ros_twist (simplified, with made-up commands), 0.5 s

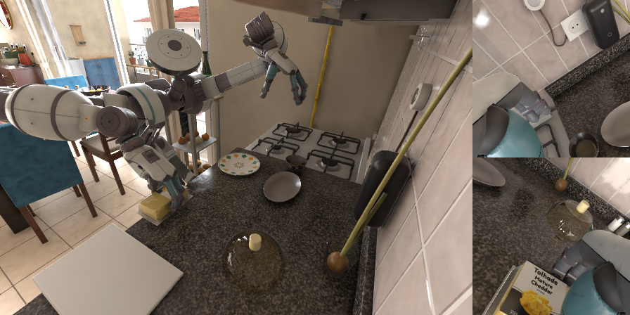R 533 -450 67, 0 0 -100, 100 -2 0, 78, tips 22 9 154, 30 106 155, 6 108 155. L 694 17 294, 0 0 -100, -100 0 0, 119, tips 22 14 152, 30 -130 154, 6 -130 154. Camera 978 -771 510, -44 74 -51, 85 53 2

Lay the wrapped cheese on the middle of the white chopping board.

right_twist: {linear: {x: 0.044, y: -0.223, z: 0.013}, angular: {x: 0.00, y: -0.01, z: 0.02}}
right_gripper: {position: 0.063}
right_thumb: {thumb_x: 0.000, thumb_y: 0.000, thumb_z: 0.000}
right_index: {index_x: 0.000, index_y: 0.000, index_z: 0.000}
right_middle: {middle_x: 0.000, middle_y: 0.000, middle_z: 0.000}
left_twist: {linear: {x: 0.000, y: 0.000, z: 0.000}, angular: {x: 0.00, y: 0.00, z: 0.00}}
left_gripper: {position: 0.119}
left_thumb: {thumb_x: 0.000, thumb_y: 0.000, thumb_z: 0.000}
left_index: {index_x: 0.000, index_y: 0.000, index_z: 0.000}
left_middle: {middle_x: 0.000, middle_y: 0.000, middle_z: 0.000}
